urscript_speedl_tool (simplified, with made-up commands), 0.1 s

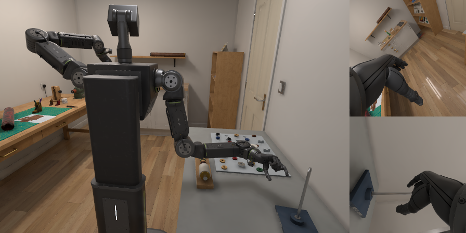R 437 489 709, 3 38 -92, 87 -47 -17, 37, tips 13 5 105, 13 73 105, 5 36 62, -8 34 56, -17 33 50. L -432 141 1334, 0 100 0, -13 0 -99, 81, tips 13 10 103, 18 -89 104, 3 -89 105, -11 -90 102, -24 -88 86. Base. Camera 626, 1 31 95, 100 -2 0

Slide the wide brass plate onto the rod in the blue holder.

right: speedl(in_tool([0.035, -0.078, -0.122, 0.32, 0.31, 0.53]), a=5)
right: rq_move(137)
right: set_thumb([0.000, 0.000, 0.000])
right: set_index([0.000, 0.000, 0.000])
right: set_middle([0.000, 0.000, 0.000])
right: set_ring([0.000, 0.000, 0.000])
right: set_little([0.000, 0.000, 0.000])
left: speedl(in_tool([0.000, 0.000, 0.000, 0.00, 0.00, 0.00]), a=5)
left: rq_move(0)
left: set_thumb([0.000, 0.000, 0.000])
left: set_index([0.000, 0.000, 0.000])
left: set_middle([0.000, 0.000, 0.000])
left: set_ring([0.000, 0.000, 0.000])
left: set_little([0.000, 0.000, 0.000])
set_base([0.000, 0.000, 0.00])
